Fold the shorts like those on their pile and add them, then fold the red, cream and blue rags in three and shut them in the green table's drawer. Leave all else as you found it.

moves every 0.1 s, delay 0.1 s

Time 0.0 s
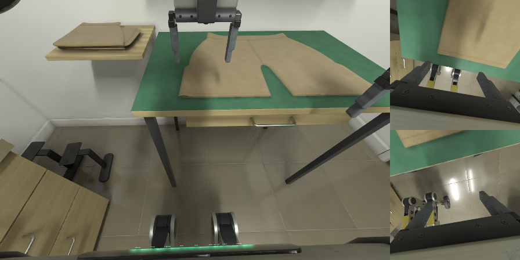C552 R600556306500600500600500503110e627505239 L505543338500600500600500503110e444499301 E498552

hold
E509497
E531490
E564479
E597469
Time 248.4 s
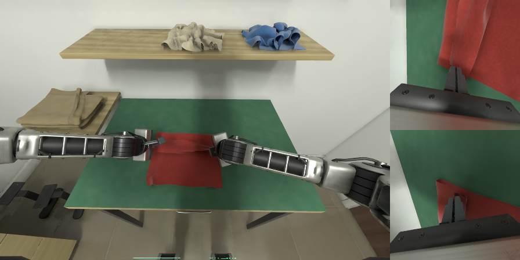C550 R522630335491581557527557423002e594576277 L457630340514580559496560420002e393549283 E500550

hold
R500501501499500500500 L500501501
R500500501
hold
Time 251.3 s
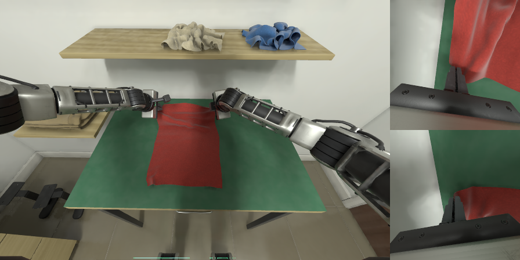C550 R524615380490575565517566427002e580566294 L459615382515574566496567426002e409541298 E500550

R500508486498500500500 L498507486498499500500
R500508484498500500500e507502495 L498509485498499500500
R500509482498500500500e507502496 L498510484498500501500
R500510481498500500500 L499510483498500501500
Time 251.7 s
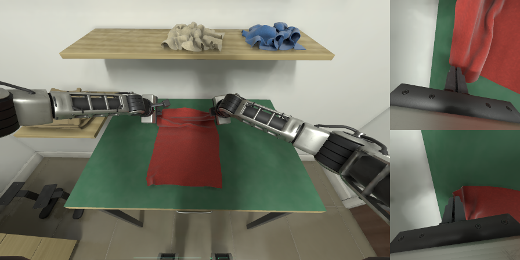C550 R524619374490577563517564425002e582568292 L458619376514575564497565424002e407542296 E500550

R500511482498500500500 L498510483498500500500
R499510482498500499500 L498510484
R499510482 L499511484499500500500
R500510483499500499500 L499510484498499501500
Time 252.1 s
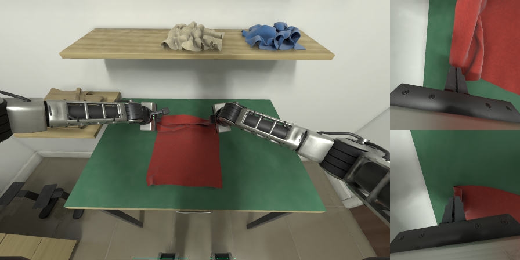C550 R523623366490578561518562424002e585570289 L458623369514577562496563423002e404544294 E500550

R500511482498499500500 L499510484
R500510482498499500500 L499510483498500500500
R500510482498499499500 L498510483e494501495
R500509482498499499500 L498510483498500500500e495501496
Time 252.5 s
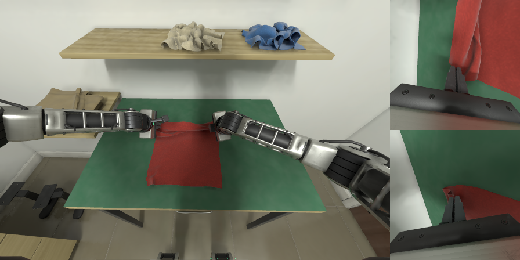C550 R523627359490580560519560422002e587573285 L458627362514578560496561421002e402546291 E500550

R500510481498499499500e505502496 L499510483497500501500
R500509481497499499500 L499509482497500501500
R500507481497499499500 L498508481497500500500
R500506480497499499500 L498506481497499500500
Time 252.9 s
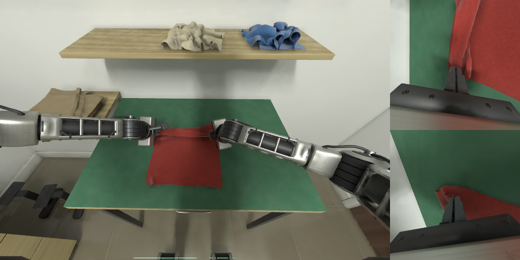C550 R523630351490582557521557421002e589574283 L458631355514580558496559419002e400547290 E500550

R500505480497499499500 L499504481
R500503480497499499500 L499503481497500501500
R500502480497499499500 L498503481
R500502481 L498502482497500500500
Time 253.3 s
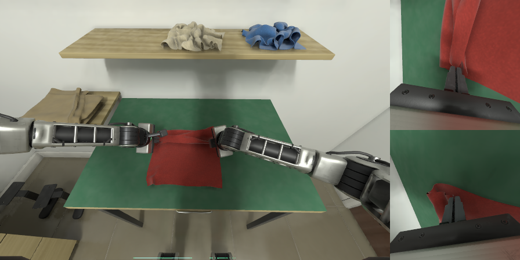C550 R523632342490584553523554419002e591575280 L458632347514582555496556417002e397548287 E500550

R500502483498500499500e504499497 L498502483
R500501487498500499500 L499501486498500501500
R500500491 L499501490498500501500
hold
